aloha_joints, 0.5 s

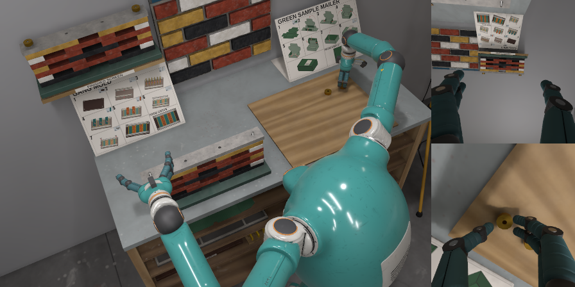R joints 69 97 -88 57 119 -70 -139, 364 -706 46, 0 0 -100, -34 94 0, 32, tips 0 -25 145, 12 25 146, -12 25 146. L joints 93 131 -61 125 -50 26 83, 434 348 460, 88 -41 -24, 42 91 0, 126, tips 0 75 145, 12 -74 147, -12 -74 147. Torso joints 475. Base. Camera -280 718 1421, 48 -44 -76, -75 -65 -10
[1.628, 2.279, -1.069, 2.181, -0.881, 0.447, 1.442, 1.00, 0.000, 0.075, 0.145, 0.012, -0.074, 0.147, -0.012, -0.074, 0.147, 1.198, 1.684, -1.536, 0.994, 2.069, -1.228, -2.423, 0.26, 0.000, -0.025, 0.145, 0.012, 0.025, 0.146, -0.012, 0.025, 0.146, 0.475, 0.000, 0.000, 0.000]

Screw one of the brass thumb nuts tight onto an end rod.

[1.628, 2.279, -1.069, 2.182, -0.882, 0.447, 1.443, 1.00, 0.000, 0.075, 0.145, 0.012, -0.074, 0.147, -0.012, -0.074, 0.147, 1.158, 1.660, -1.537, 0.983, 2.086, -1.186, -2.430, 0.25, 0.000, -0.023, 0.146, 0.012, 0.023, 0.146, -0.012, 0.023, 0.146, 0.475, 0.000, 0.000, 0.000]
